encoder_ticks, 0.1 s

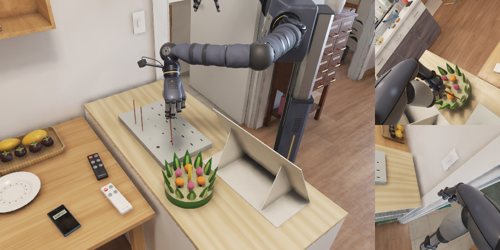R joints 145 56 -113 136 92 -78 78, 402 -181 455, 0 0 -100, 100 0 0, 96, tips 15 -12 123, 21 106 124, 4 106 125, -13 107 122, -28 104 102. L joints 103 64 -110 83 64 -102 119, 522 545 293, 1 0 -100, 22 -98 0, 0, tips 15 -42 124, 24 -51 126, 6 -49 125, -10 -40 64, -21 -39 58. Torso joints 821. Base. Camera 411 1485 959, 4 -80 -60, -100 -6 2
3699,2684,768,3592,3094,1164,2932,96,15,-12,123,21,106,124,4,106,125,-13,107,122,-28,104,102,3225,2776,800,2992,2781,892,3402,0,15,-42,124,24,-51,126,6,-49,125,-10,-40,64,-21,-39,58,821,0,0,2048

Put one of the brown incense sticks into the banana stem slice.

3699,2683,767,3592,3093,1164,2932,96,15,-12,123,21,106,124,4,106,125,-13,107,122,-28,104,102,3267,2859,795,3007,2749,894,3325,0,15,-42,124,24,-51,125,6,-49,125,-10,-40,65,-21,-39,59,822,0,0,2048
